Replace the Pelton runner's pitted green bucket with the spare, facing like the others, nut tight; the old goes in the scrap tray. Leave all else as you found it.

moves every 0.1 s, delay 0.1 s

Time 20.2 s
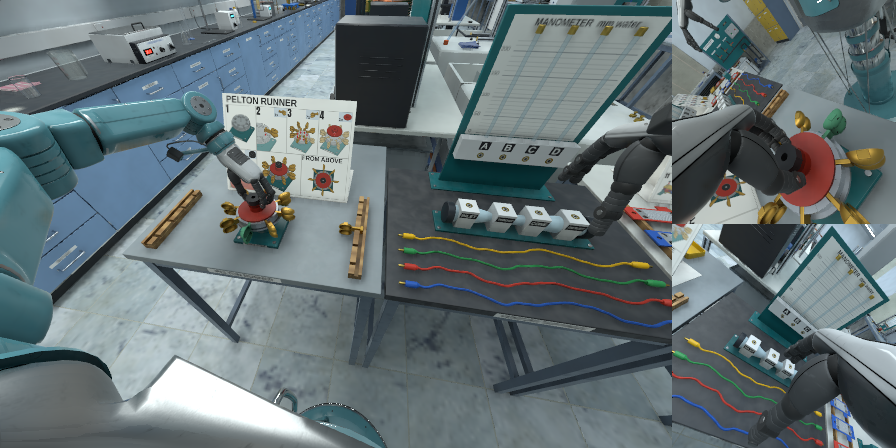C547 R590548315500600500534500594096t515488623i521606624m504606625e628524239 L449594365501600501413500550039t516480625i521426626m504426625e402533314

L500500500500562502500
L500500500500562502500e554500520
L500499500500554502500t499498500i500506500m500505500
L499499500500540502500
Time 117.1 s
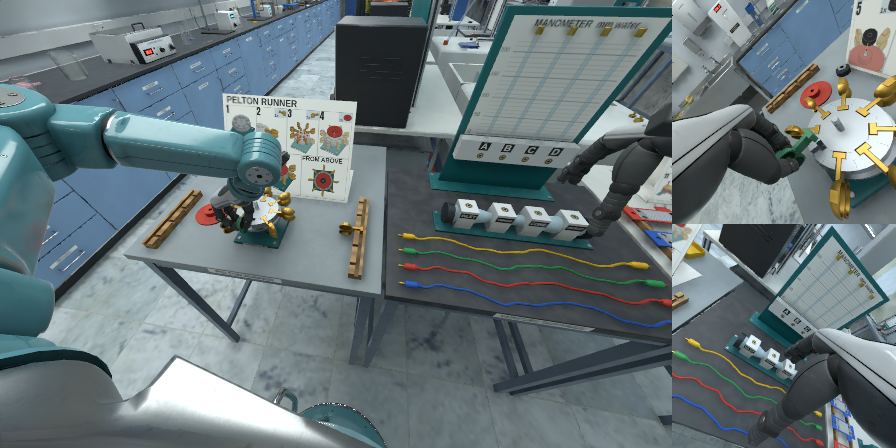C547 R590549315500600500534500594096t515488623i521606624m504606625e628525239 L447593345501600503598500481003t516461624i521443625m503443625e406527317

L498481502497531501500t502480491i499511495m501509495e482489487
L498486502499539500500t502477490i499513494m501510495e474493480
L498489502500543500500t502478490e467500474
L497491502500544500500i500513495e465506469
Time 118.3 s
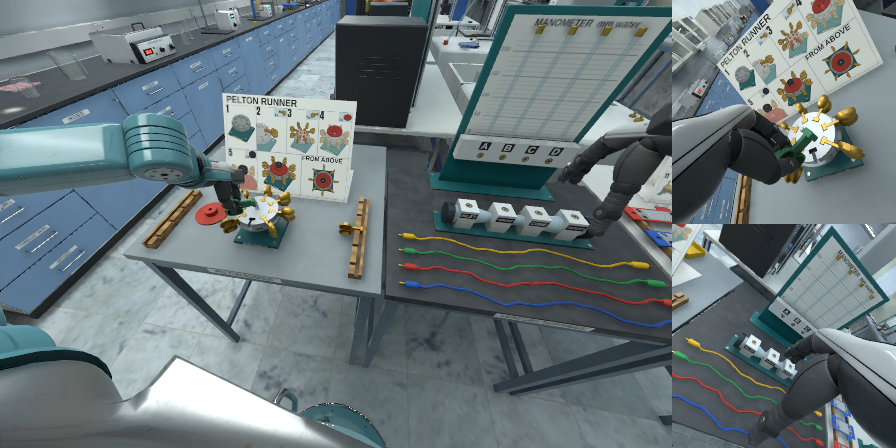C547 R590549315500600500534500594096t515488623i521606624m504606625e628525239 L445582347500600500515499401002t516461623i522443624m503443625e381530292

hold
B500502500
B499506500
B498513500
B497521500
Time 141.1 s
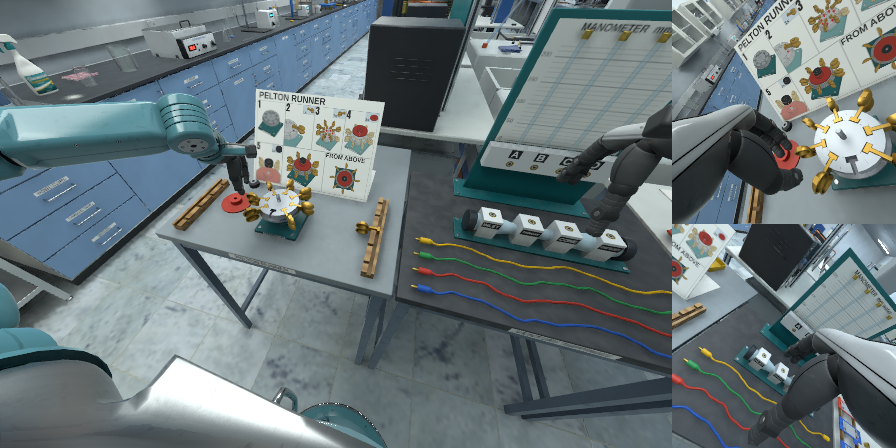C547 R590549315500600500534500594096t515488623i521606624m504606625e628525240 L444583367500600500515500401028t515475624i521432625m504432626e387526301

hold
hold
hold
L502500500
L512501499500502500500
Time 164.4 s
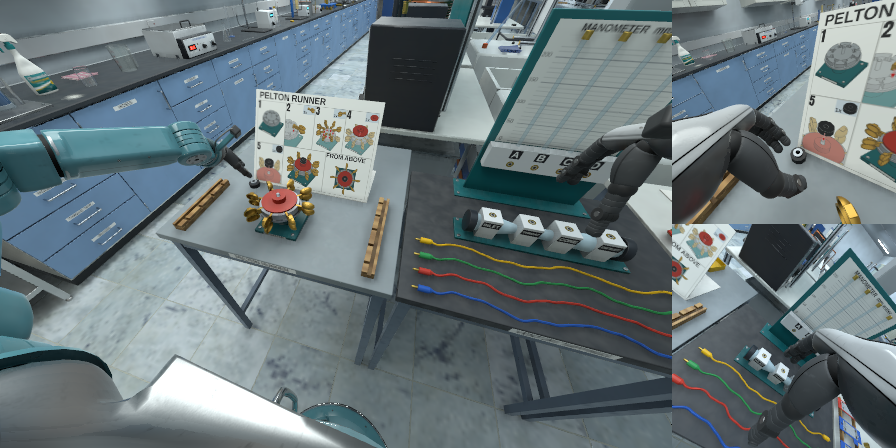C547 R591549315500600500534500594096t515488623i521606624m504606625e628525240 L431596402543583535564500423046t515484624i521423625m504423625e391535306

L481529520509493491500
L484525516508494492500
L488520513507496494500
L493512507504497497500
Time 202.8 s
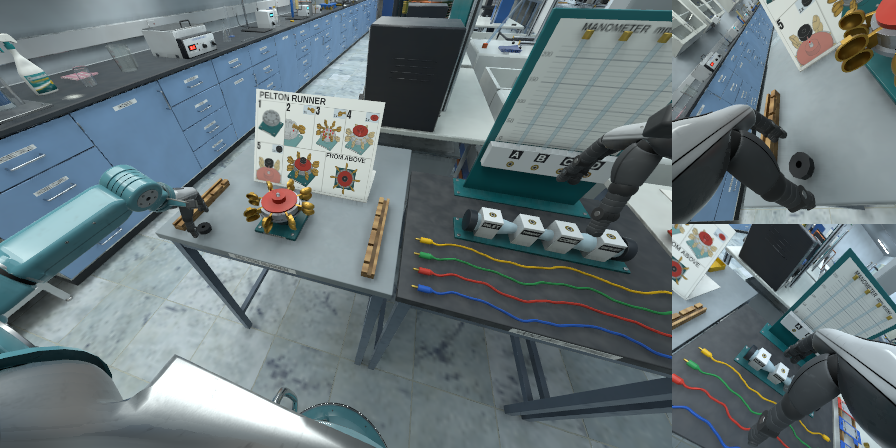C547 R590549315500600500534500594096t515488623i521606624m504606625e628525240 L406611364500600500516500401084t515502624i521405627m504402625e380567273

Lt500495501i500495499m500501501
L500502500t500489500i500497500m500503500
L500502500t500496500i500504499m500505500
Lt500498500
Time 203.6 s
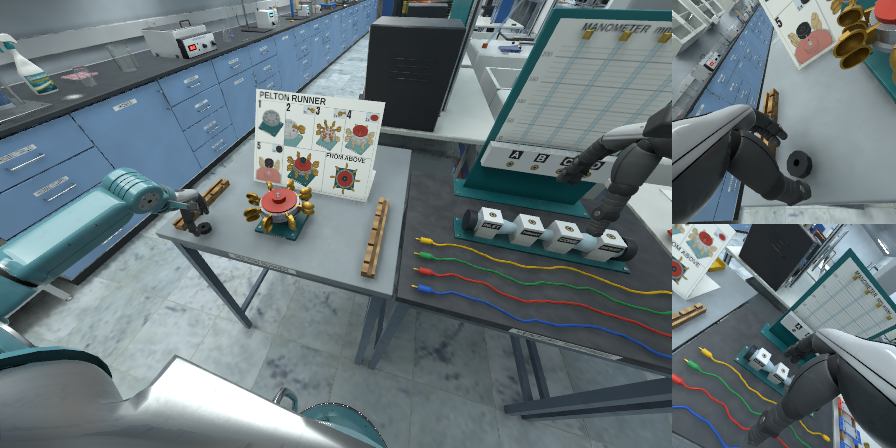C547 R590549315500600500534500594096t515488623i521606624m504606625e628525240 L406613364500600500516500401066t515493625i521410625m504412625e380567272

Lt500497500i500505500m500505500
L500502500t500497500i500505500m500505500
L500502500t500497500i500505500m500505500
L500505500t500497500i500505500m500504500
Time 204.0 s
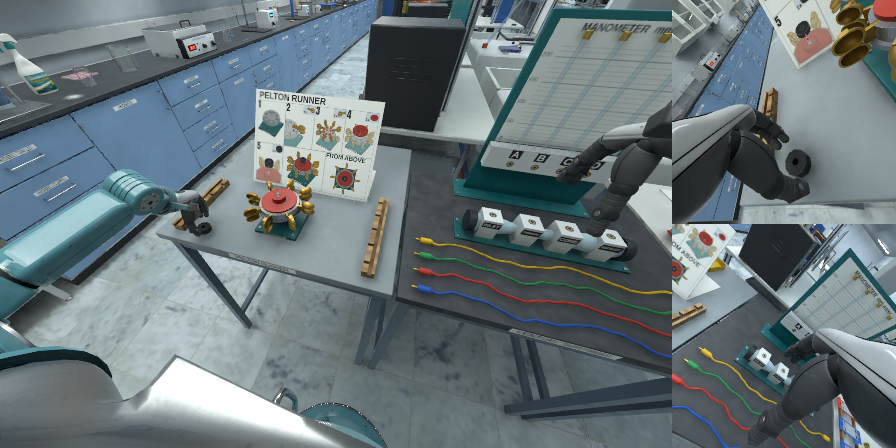C547 R590549315500600500534500594096t515488623i521606624m504606625e628525240 L406613363500600500516500401056t515489625i521418625m504418625e380568272

L500508500t500496500i500505500m500505500
L500512500t500496500i500504500
L500514500t500496500
L500510500t500499500
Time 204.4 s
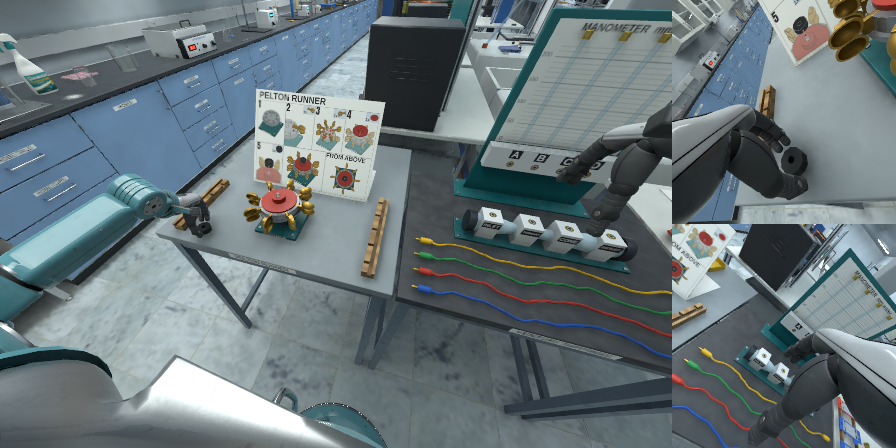C547 R590549315500600500534500594096t515488623i521606624m504606625e628525240 L406617363500600500516500401046t515485625i521424625m504424625e381570272

Lt500494499i500505499m500503499
Lt500499500i500501500m500501500
Lt500494499i500503500m500502500
Lt500499500i500501500
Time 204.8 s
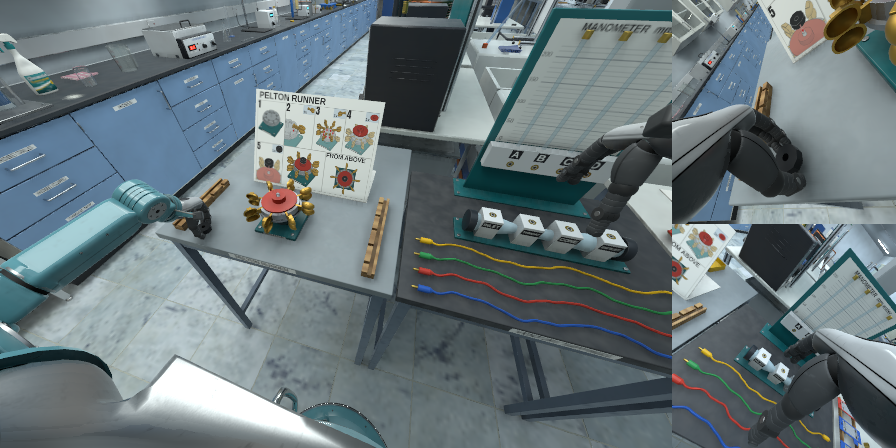C547 R590549315500600500534500594096t515488623i521606624m504606625e628525240 L406619363500600500516500401038t515480624i521427625m504426625e382570272

Lt500494500i500504500m500507500
Lt500492500i500504500m500505500
Lt500496500i500504500m500505500
Lt500499500i500501500m500501500
Lt500493498i500505499m500503499
Lt501486497i500508498m500504498
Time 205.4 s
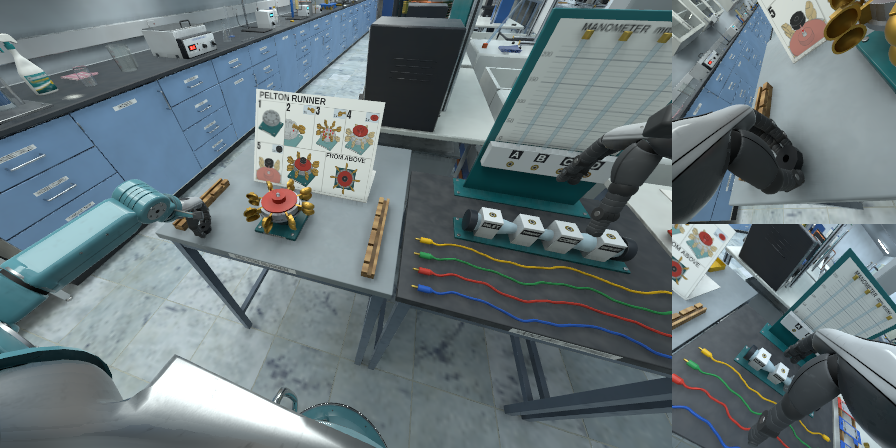C547 R590549315500600500534500594096t515488623i521606624m504606625e628525240 L406619363500600500516500401032t515477625i521430625m504430626e382570272

Lt501484496i500509498m500505498
Lt501484496i499510498m500506498
hold
hold
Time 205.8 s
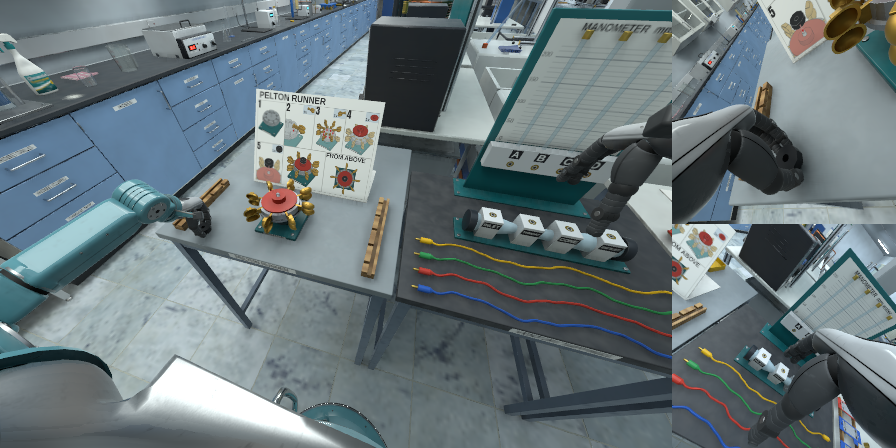C547 R590549315500600500534500594096t515488623i521606624m504606625e628525240 L406619363500600500516500401030t515475624i521430625m504431625e382570272

L503488500500497500500
L507476501500492500500
L517465504500483500500
L526460505500474500500
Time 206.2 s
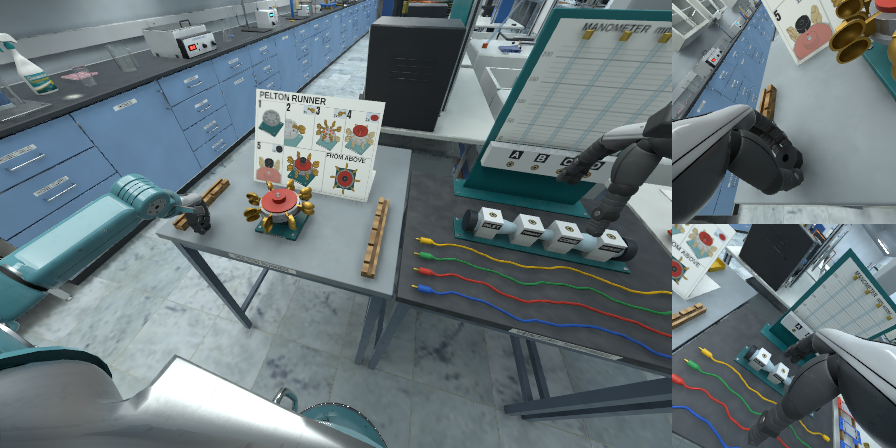C547 R590549315500600500534500594096t515488623i521606624m504606625e628525240 L407614364500600500521500402030t515475624i521430625m504431625e382569273

L531458506500469500500
L531460506500468500500
L527470505500473500500
L521482504500479500500
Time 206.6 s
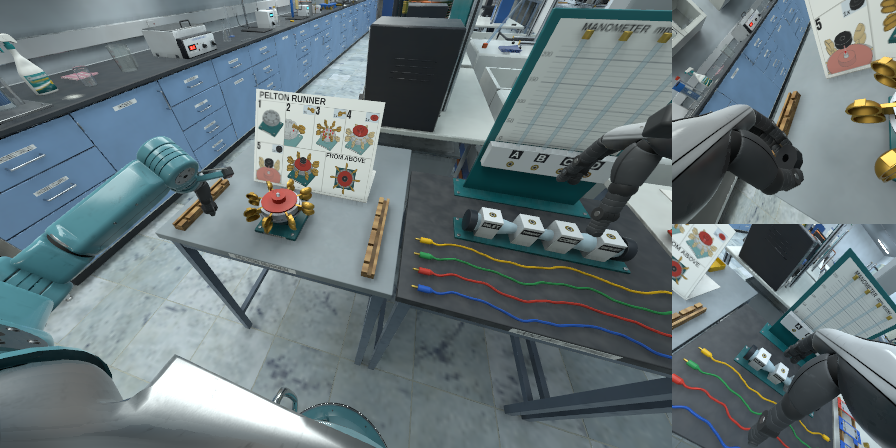C547 R590549315500600500534500594096t515488623i521606624m504606625e628525240 L419598366500600500558500419030t515475624i521430625m504431625e391571289

L519489503500484500500e518492526
L518490503500485500500e502466526
L515491503499485500500e494450526
L513492502499484500500e497448524
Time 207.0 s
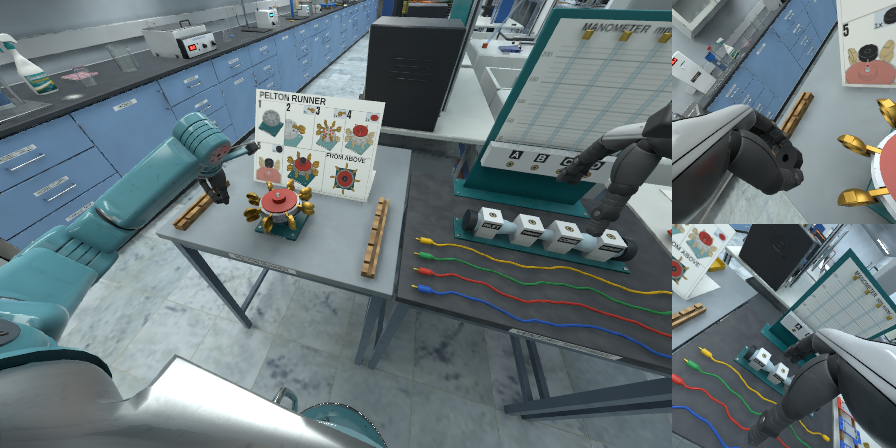C547 R590549315500600500534500594096t515488623i521606624m504606625e628525240 L428591367500600501578500437030t515475624i521430625m504431625e398567302

L514495502499483500500e505453523
L516497503500482499500e514459523
L518498503500481499500e519464522
L518497504500481500500e524469521
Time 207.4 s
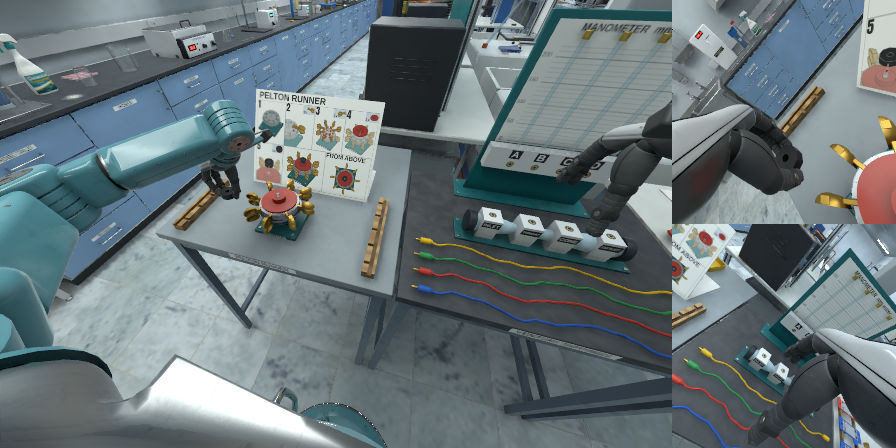C547 R590549315500600500534500594096t515488623i521606624m504606625e628525240 L434589368500600500591500458030t515475624i521430625m504431625e400547312

L520497504500479500500e530473521
L530499506500470500500e545472524
L539500507500461500500e561473526
L543498509500457501500e571479522
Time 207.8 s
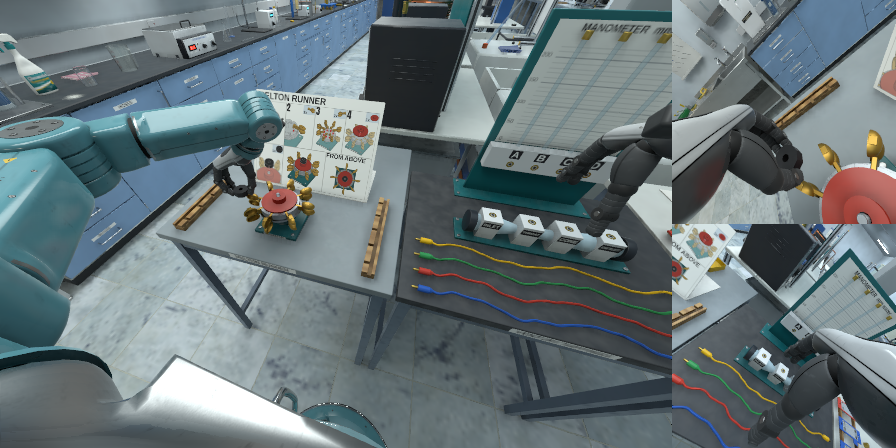C547 R591549315500600500534500594096t515488623i521606624m504606625e628525240 L443589370500600499600500491030t515475624i521430625m504431625e414535321

L541499508500458501500e571488514
L533501506501467500500e558497507
L523505504501477500500e541504501
L511505502500488500500e522505499
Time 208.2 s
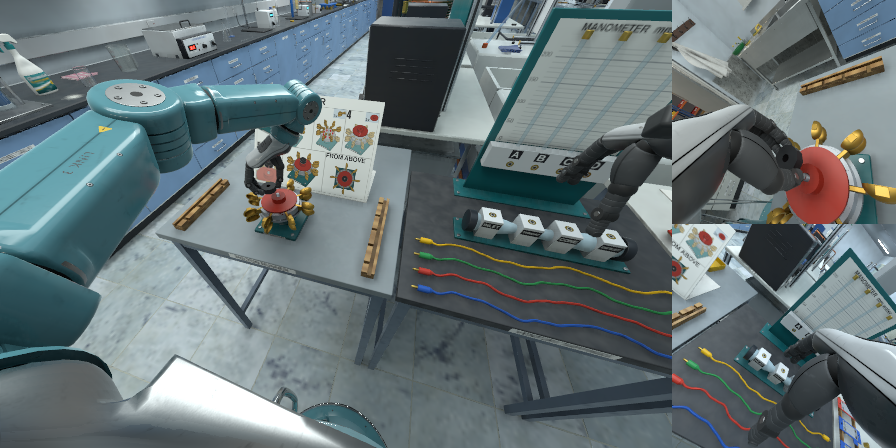C547 R590549315500600500534500594096t515488623i521606624m504606625e628525240 L460588373500600500589500546030t515475624i521430625m504431625e442529328

hold
hold
hold
hold
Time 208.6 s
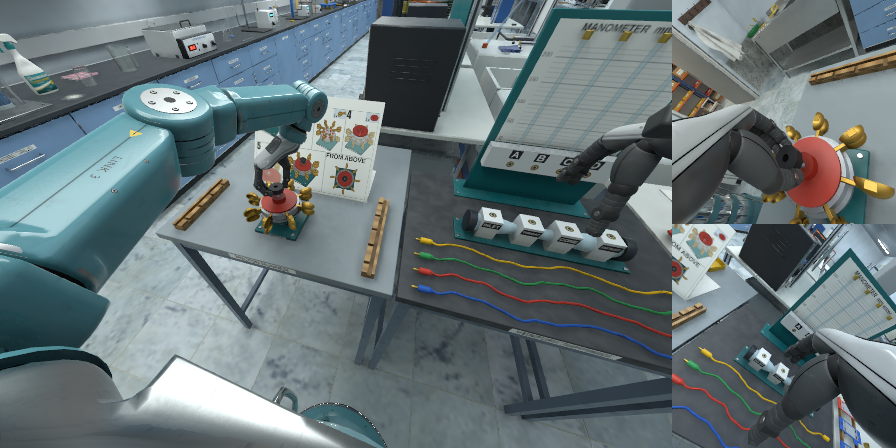C547 R590549315500600500534500594096t515488623i521606624m504606625e628525240 L463590374500600500583500556030t515475624i521430625m504431625e448531328

L500501501
L500502502
L500503503
L500504502e504498499
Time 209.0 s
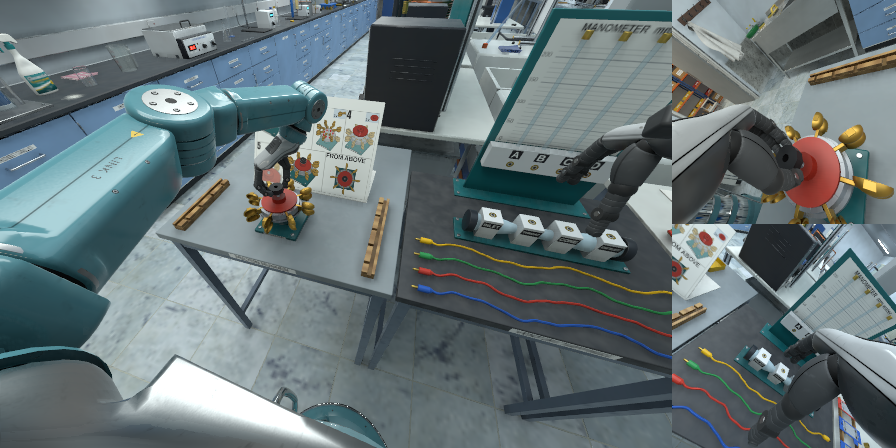C547 R590549315500600500534500594096t515488623i521606624m504606625e628525240 L463590374500600500583500556030t515475624i521430625m504431625e449532328

L500504501e502498499
L500503500e500500499
L500503500
hold
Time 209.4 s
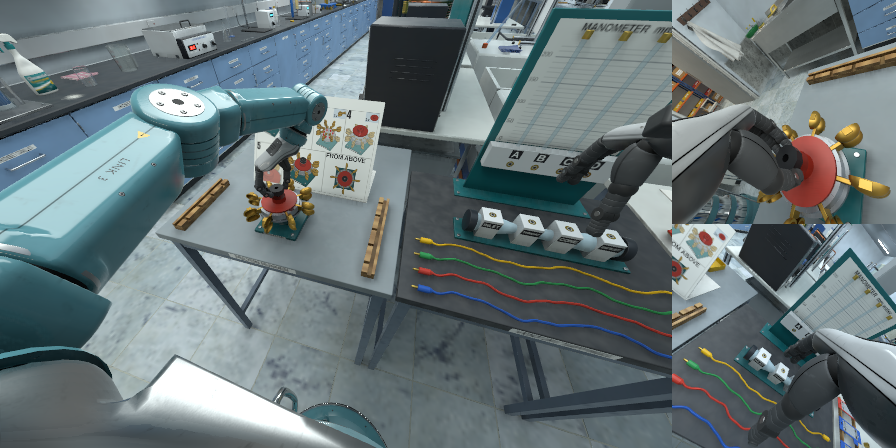C547 R590549315500600500534500594096t515488623i521606624m504606625e628525240 L463592375500600500583500555030t515475624i521430625m504431625e449531328

hold
L501500500500522500500
L501500500500545499500e468478499
L501500500500557499500
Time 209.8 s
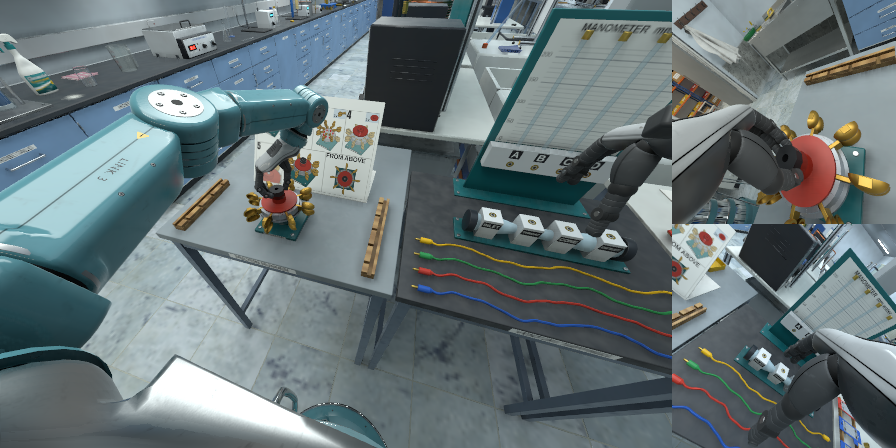C547 R590549315500600500534500594096t515488623i521606624m504606625e628525240 L463592375499600500589501546030t515475624i521430625m504431625e447530328

L501501500500559500500
L502501499500560500500e458482491
L502501499499560499500
L501501499499560499500
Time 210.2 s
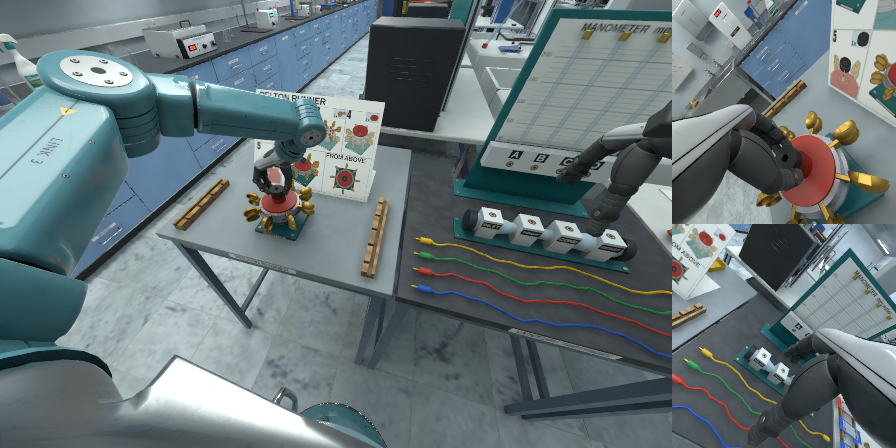C547 R590549315500600500534500594096t515488623i521606624m504606625e628525240 L463592374499600500593501464030t515475624i521430625m504431625e430521326

L502501498499560499500
L501501498499559499500
L501501498499559499500
L501501497500555499500
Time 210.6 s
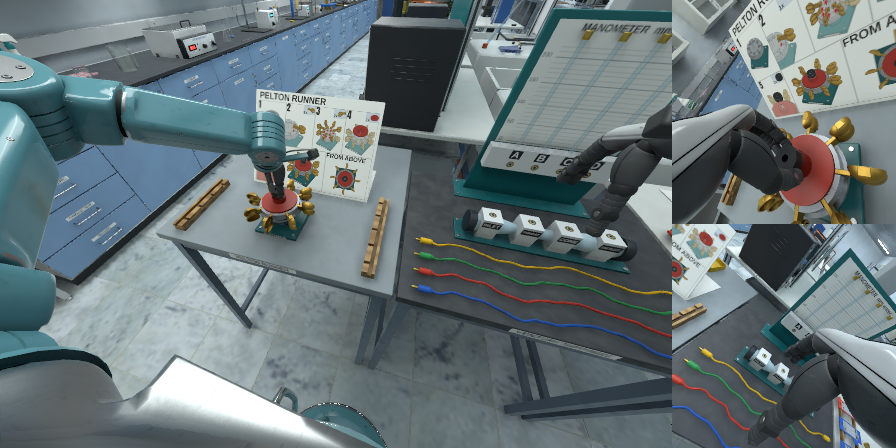C547 R591549315500600500534500594096t515488623i521606624m504606625e628525240 L463592374500600500533500406030t515475624i521430625m504430625e410520318

L501502497500551499500
L501502498499547500500t501486497i500511497
L500502498499541500500
L500502498499536499500
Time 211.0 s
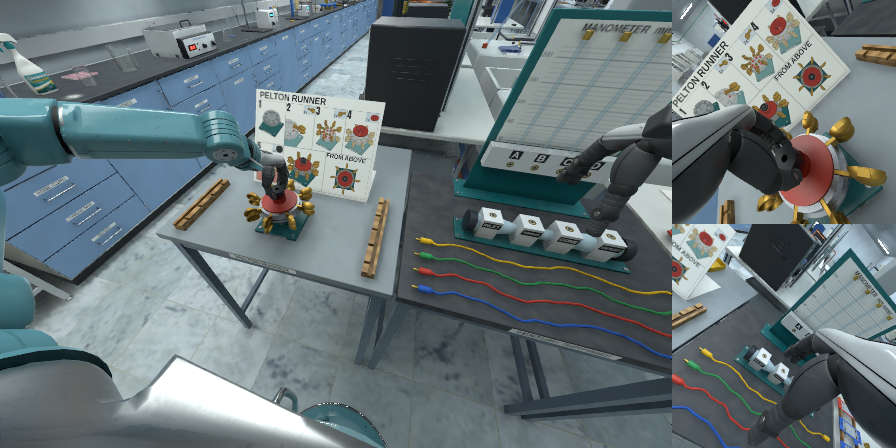C547 R591549315500600500534500594096t515488623i521606624m504606625e628525239 L463592373499600501453500412030t514475624i521431625m504430625e395525309

L500501498499535499500
L500501499499536500500e502516503
L500501499499537500500e506526508
L500501499499538500500t504485497i499509498e511527511
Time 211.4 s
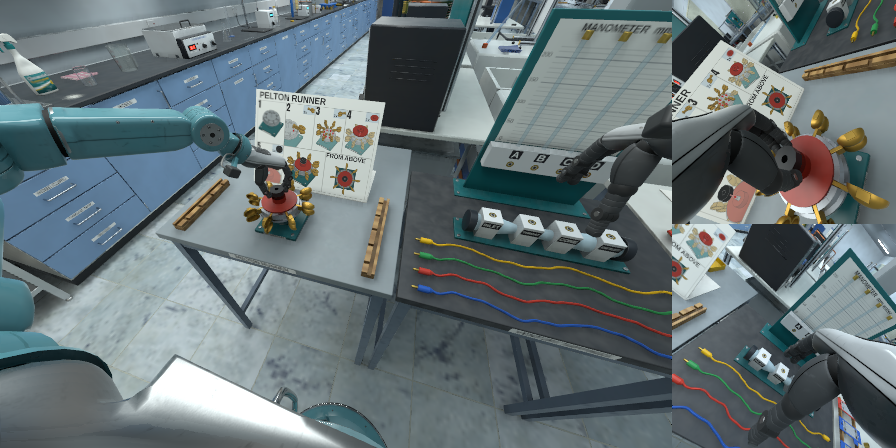C547 R591550315500600500534500594096t515488623i521606624m504606625e628525239 L463592373499600501419500441030t513476624i521431625m504431625e395528309

L499501499499544500500
L499501499499552500500
L499501500499557500500
L499501500499559500500t501487497i500509498
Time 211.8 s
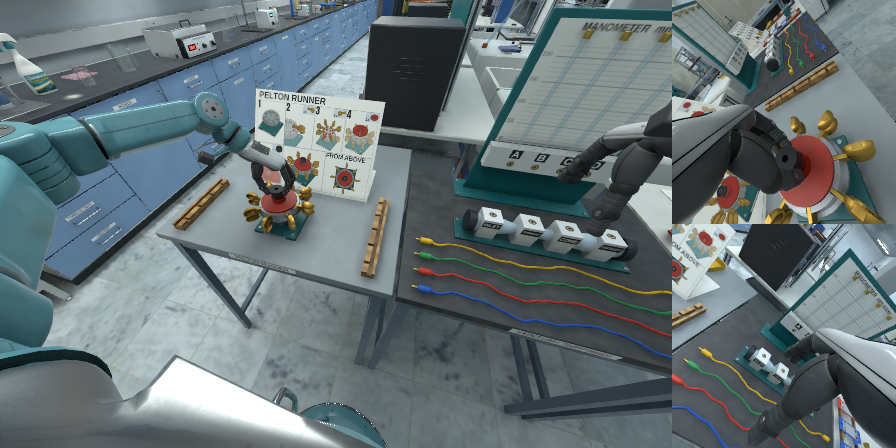C547 R590549315500600500534500594096t515488623i521606624m504606625e628525239 L462592373500600501400500500030t515476624i520431625m504431625e403536315

L500501500499550501500t500494499i500504499m500502500
L500501499499536501500t499500500i500499500m500499500
L500500499500520501500t500501500
L500500499500508501500t500501500i500498500m500497500
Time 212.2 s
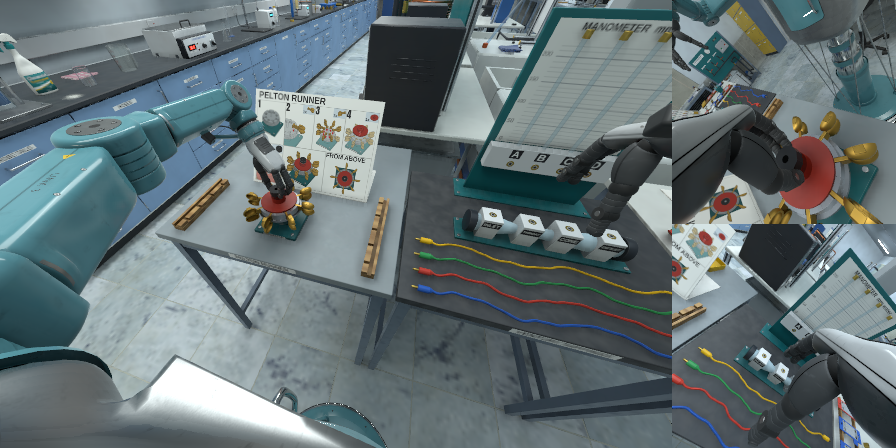C547 R590549315500600500534500594096t515488623i521606624m504606625e628525239 L462592373501600500423501564032t515477625i520431625m504431625e426539325

Lt500501500i500497500m500497500
Lt500502500i500496500m500496500
Li500498500m500498500
L500501501500493501500i500499500
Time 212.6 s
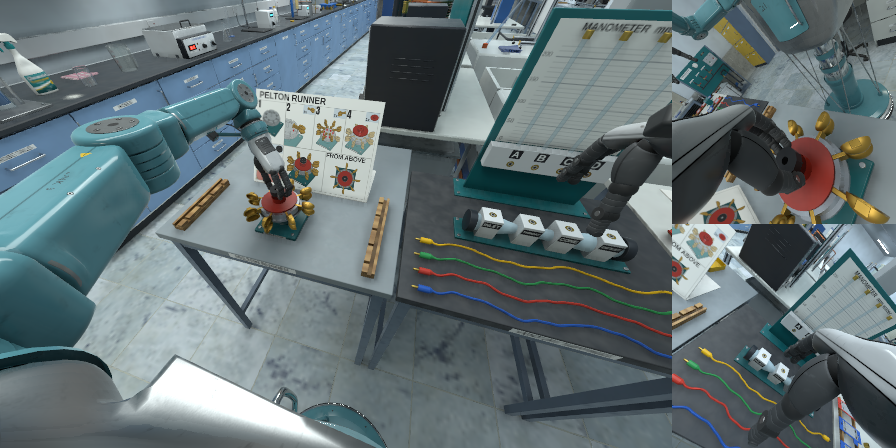C547 R590549315500600500534500594096t515488623i521606624m504606625e628525240 L462592373501600500428501569038t515480625i520427625m504427625e429539326

L500501502501473501500
L500501501501454501500e439497478
L499500500501443500500
L501499500501440499500
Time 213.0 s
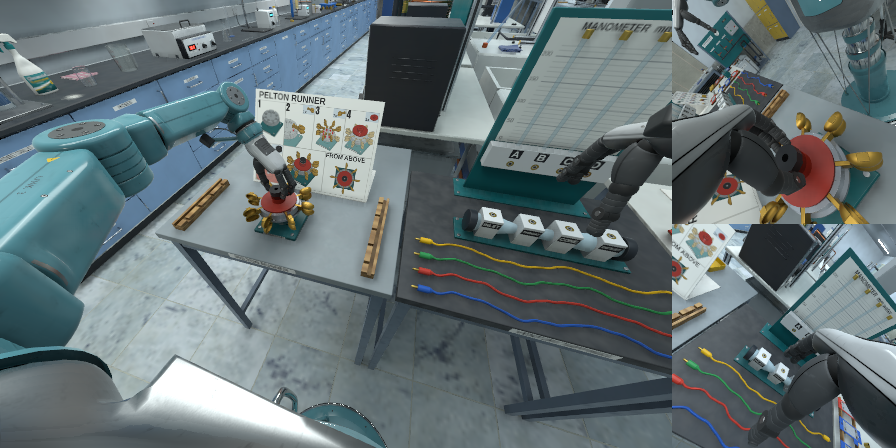C547 R590549315500600500534500594096t515488623i521606624m504606625e628525239 L462593374498600500405498531039t515481625i520426625m504426625e410538319

L502500500501445499500e456491472
L502500500501452498500m500499500
L501500500501456498500i501499500
L500499500501458499500
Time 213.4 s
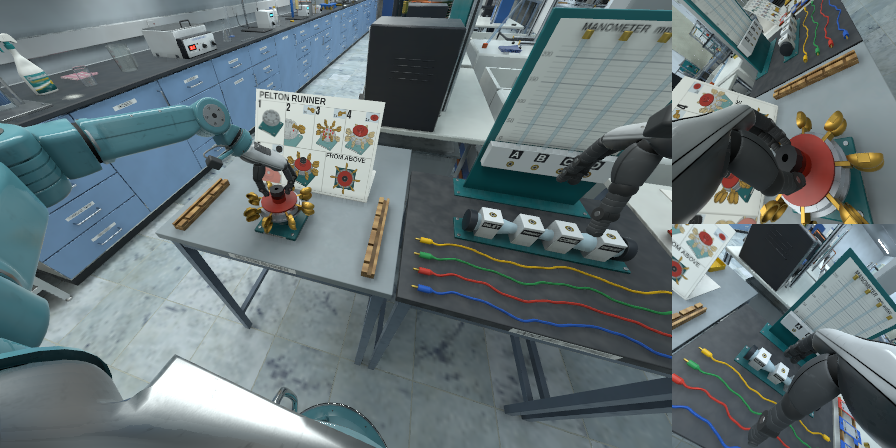C547 R590549315500600500534500594096t515488623i521606624m504606625e628525240 L462593374498600500410499457040t515481625i521426625m504426625e395534310

L501499500500460499500
L501500500500460499500
L500500500501457500500
L500499501501455500500
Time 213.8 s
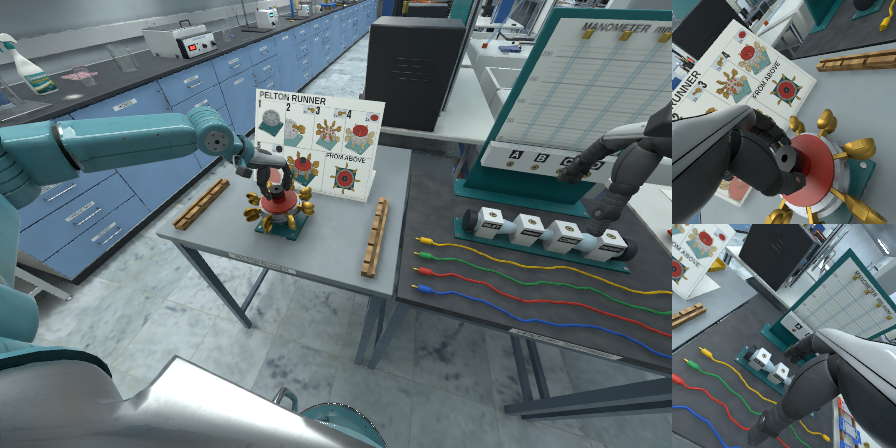C547 R590549315500600500534500594096t515488623i521606624m504606625e628525240 L463593374499600499448499414040t515481625i521425625m504425625e394533308

L500499501501451500500
L500500501501445500500
L501500501501440500500e540499527
L500500501501438501500
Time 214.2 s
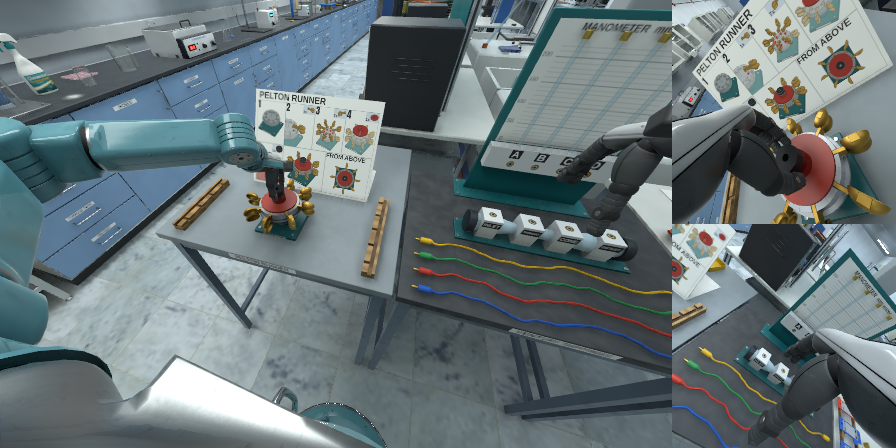C547 R590549315500600500534500594096t515488623i521606624m504606625e628525240 L463592374500600500508500400040t515481625i521425625m504425625e401534314

L500499500501437501500
L500501499500437501500e553504522
L501502499499438501500e555493518
L501500499499438501500e555484513
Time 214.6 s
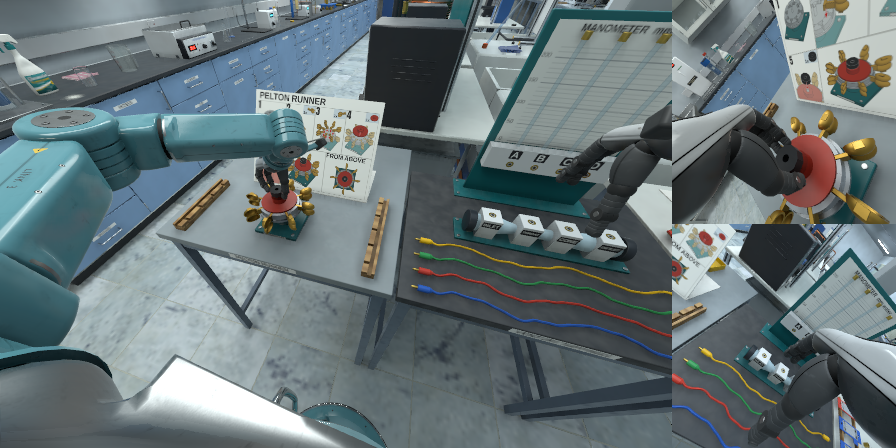C547 R590549315500600500534500594096t515488623i521606624m504606625e628525240 L462593374500600501589500454040t515481625i521425625m504425625e426534326

L500499499500438501500e555480508
L500499500501439501500e552490504
L501498501501444500500t500495500i500504500m500504500
L501499500501458500500t500494500i500505500m500505500
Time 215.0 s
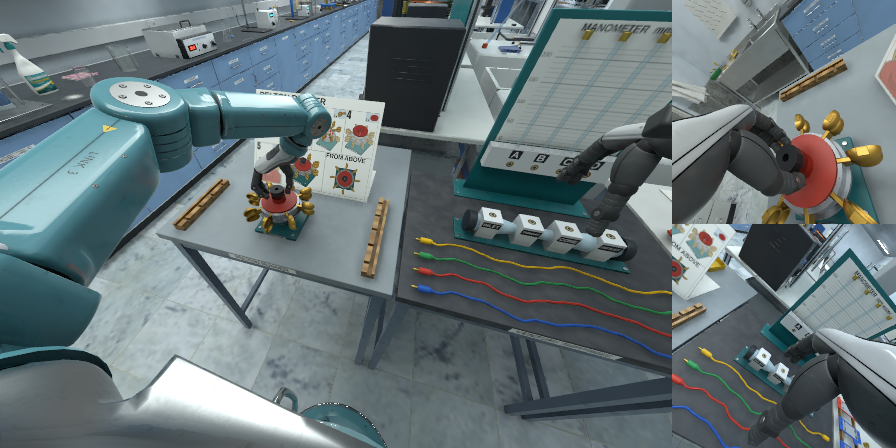C547 R590549315500600500534500594096t515488623i521606624m504606625e628525240 L462593374499600500592501539040t515481625i521426625m504425625e447530328

L500500500500474500500t500494500m500505500
L500500500500488500500t500495500i500499500m500505500
Lt500498500i499501500m501500500
Lt501493498i499505499m501501499
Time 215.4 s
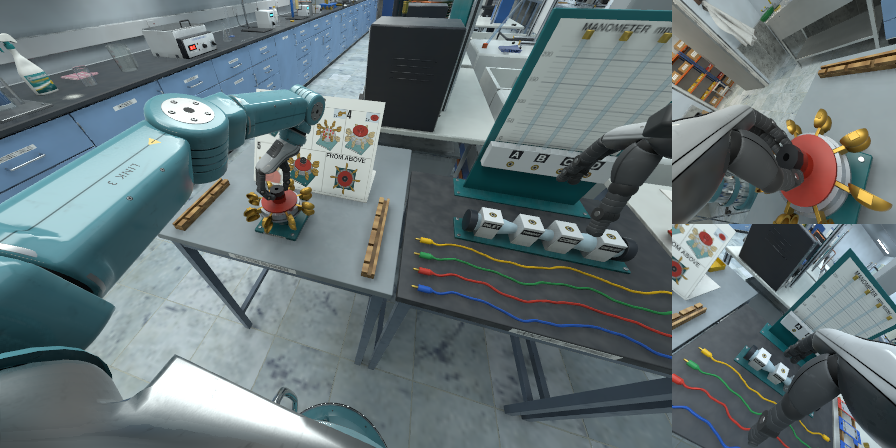C547 R590549315500600500534500594096t515488623i521606624m504606625e628525240 L463593374499600500574500567031t515476625i522428625m504431625e452534328

L499500500500500500500t502487497i499510498m500503499
Lt502487497i500510498m500504499
L499500500500514500500t502486497i500510498m500505499e490489501
L499500500500534500500t502485496i500510498
L499500500500549500500t502485496i500511498
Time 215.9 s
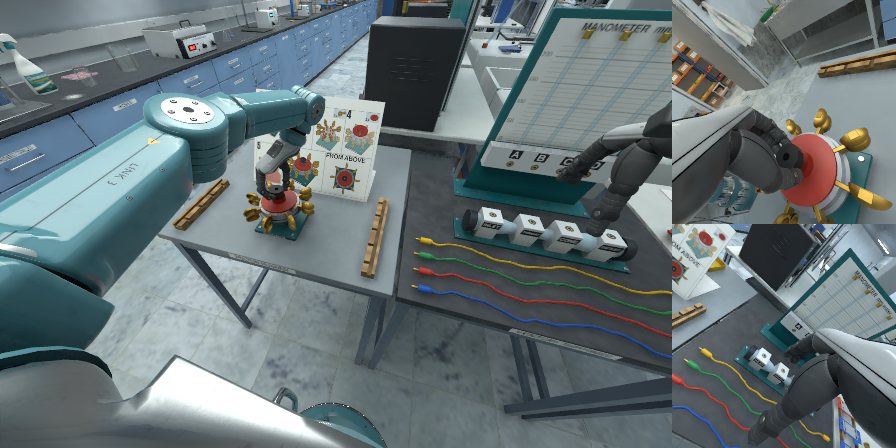C547 R590549315500600500534500594096t515488623i521606624m504606625e628525239 L463593374499600500578500563029t515474624i521430625m504432625e450532328

L499500501499555500500t502484496
L499500501499557500500e462478494
L499500501499558500500
L499500501500559500500
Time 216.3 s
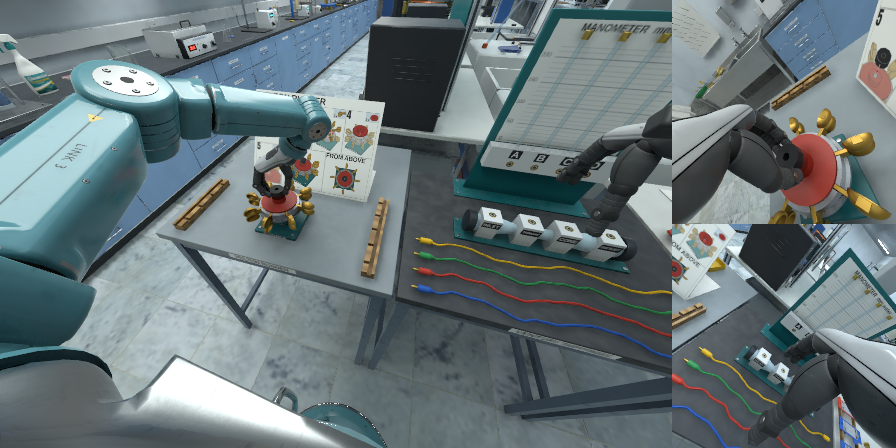C547 R590549315500600500534500594096t515488623i521606624m504606625e628525240 L463593374499600500600501493028t514474624i522430626m504432625e436523327

L500501501499559499500e454488486
L500501501499559499500e449499482
L500501501499559500500
L501501501500558500500
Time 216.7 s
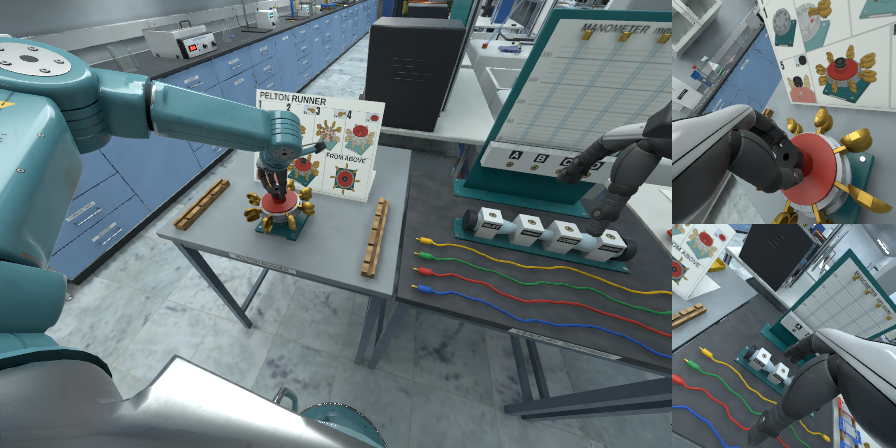C547 R590549315500600500534500594096t515488623i521606624m504606625e628525240 L463593374499600500561500420028t514475624i522430626m504432625e417519322

L501501501499558499500
L501501501499555499500e466507479
L501501501500548499500
L501501500500541499500
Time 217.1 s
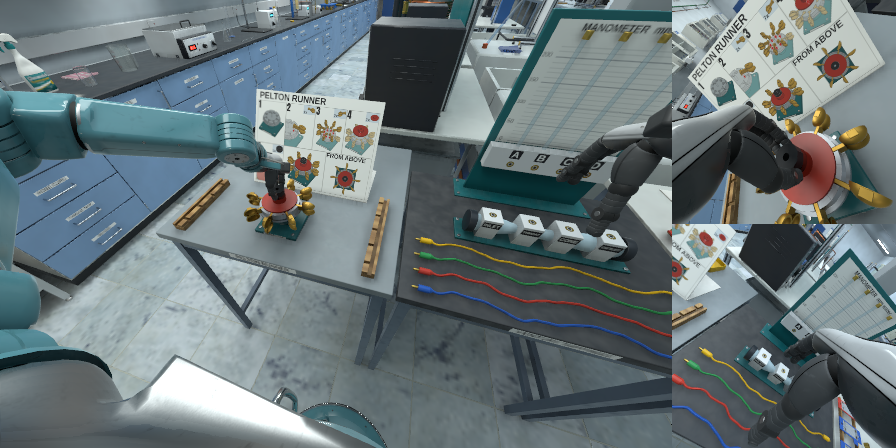C547 R591549315500600500534500594096t515488623i521606624m504606625e628525240 L463593374499600500483499401028t514475624i522430626m504432625e400523312

L502501500499538499500
L502501500499537500500
L502501500499536500500e500518502
L502501500499536499500e502524504
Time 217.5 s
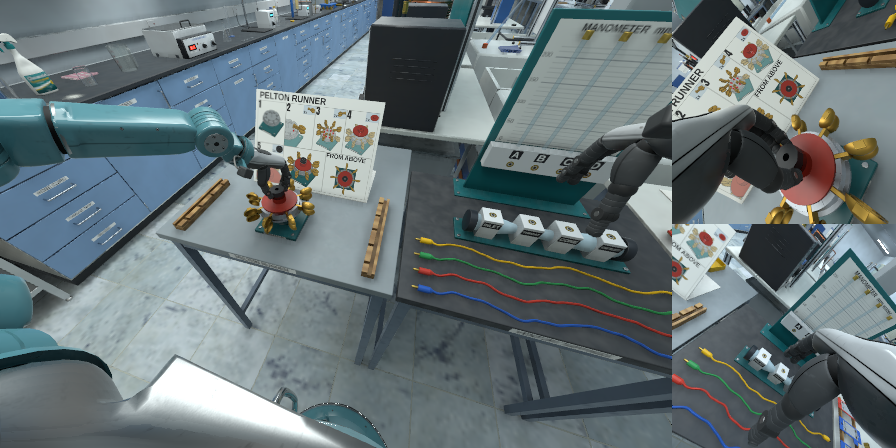C547 R591549315500600500534500594096t515488623i521606624m504606625e628525240 L462593374498600501428499430028t514475624i522430626m504432625e396527309

L502501500499540499500e509528509
L502501500499545500500
L502501500499549500500
L502501500499554500500
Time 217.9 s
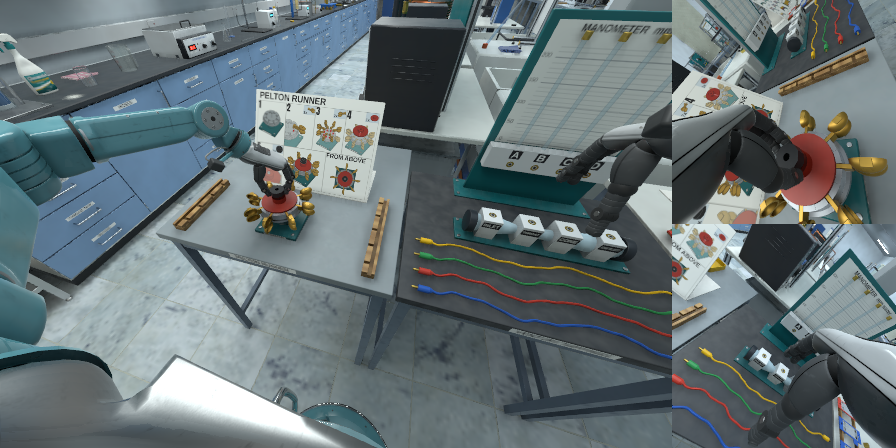C547 R590549315500600500534500594096t515488623i521606624m504606625e628525240 L462593374499600501404499474028t515475625i522430626m504432625e399534313

L501501499499556500500
L501501499498555500500
L501501499498549501500t501489497i499507498m500502499
L501500499499538501500t500498500i500502500m500501500
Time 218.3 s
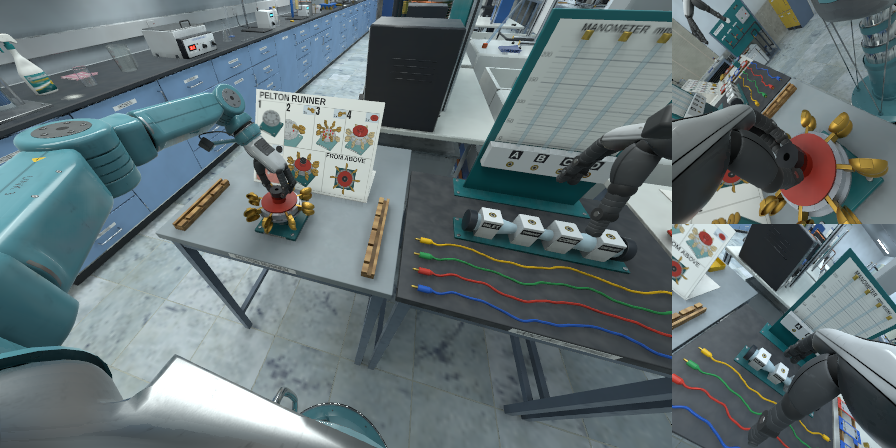C547 R590549315500600500534500594096t515488623i521606624m504606625e628525240 L462593374500600501413499549028t515475625i522430626m504433625e420538324

L501500499499526501500t500501500i500499500m500499500
L500500499499513501500t500501500i500499500m500498500
Lt500502500i500498500m500498500
Lt500502500i500497500m500497500
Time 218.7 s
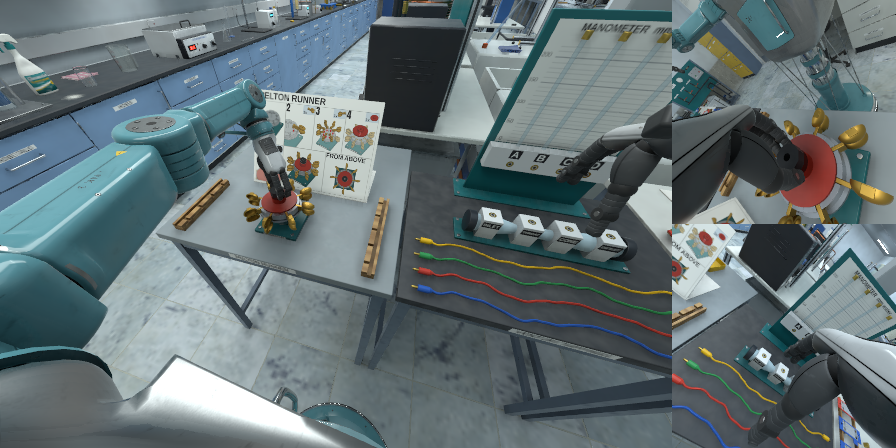C547 R590549315500600500534500594096t515488623i521606624m504606625e628525240 L462593374500600500439500579032t516477625i521429626m504431625e441539328

Lt500505500i500496500m500495500
L501500500t500504500i500498500
Lt500502500
L500500500501491500500
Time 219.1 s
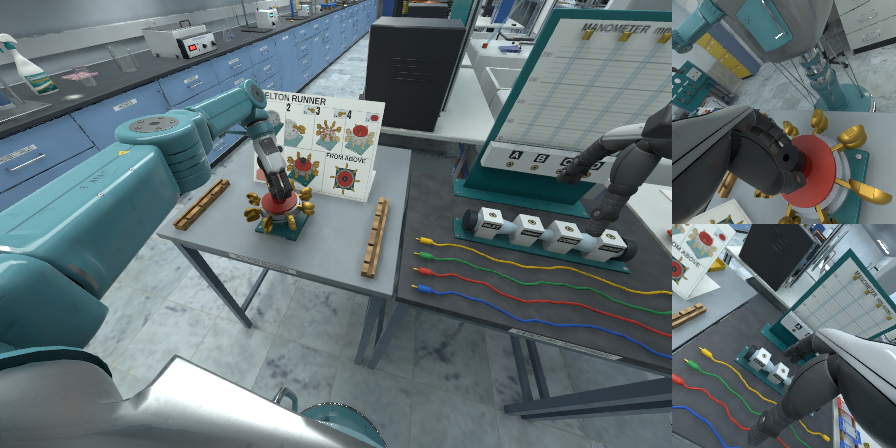C547 R590549315500600500534500594096t515488623i521606624m504606625e628525240 L463593374499600500439499579040t515481625i522425626m504427625e441539328

L500500500501477500500e450496495
L499500499500468499500
L499500499500462499500
L500500500501453499500e439496477
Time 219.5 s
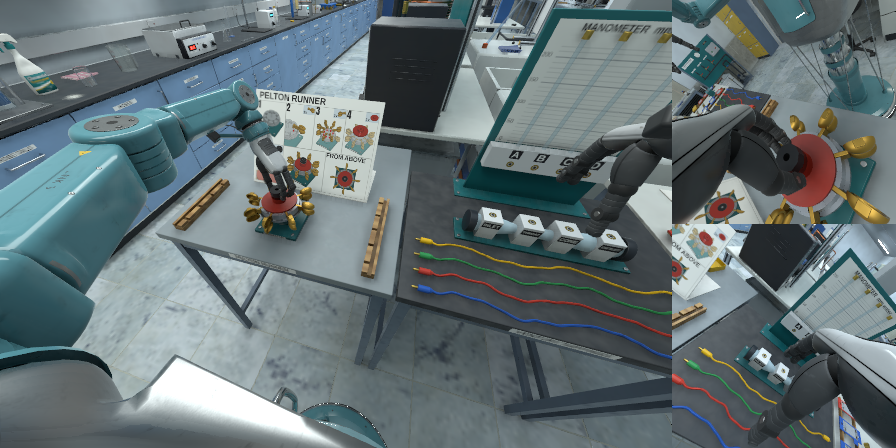C547 R591549315500600500534500594096t515488623i521606624m504606625e628525240 L463593374498600500420498560041t515481625i522425626m504426625e426538325

L500500500501446499500
L500499499500445499500
L500499499500448499500
L501499499501453498500e472490480
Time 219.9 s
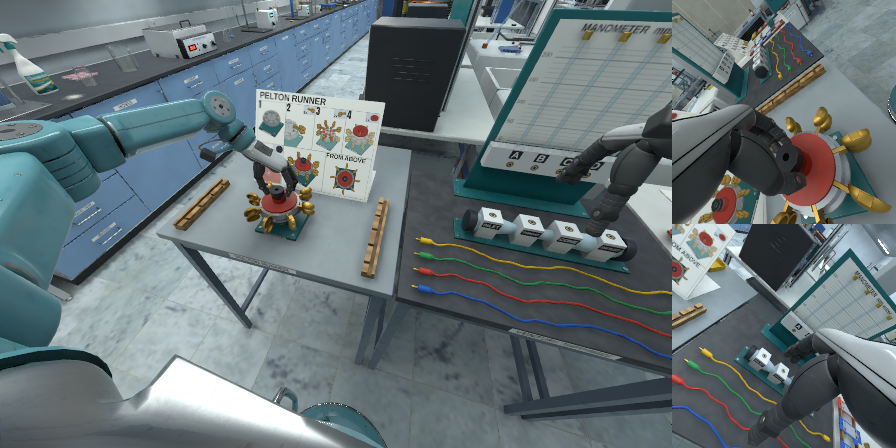C547 R591549315500600500534500594096t515488623i521606624m504606625e628525240 L462593374497600500401497484041t515481625i522425626m504426625e400535313

L501500499502458498500
L501500499501461499500
L501500499500461499500
L501500500500461499500
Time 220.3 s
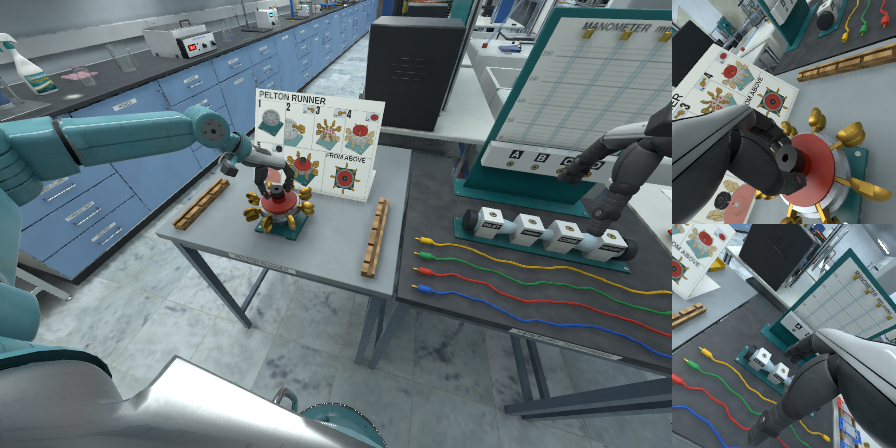C547 R590549315500600500534500594096t515488623i521606624m504606625e628525240 L462593374498600500424499436041t515481625i522425626m504426625e394532309

L500499501501460500500
L500499501501455500500
L500500501501450500500
L500500501501445500500
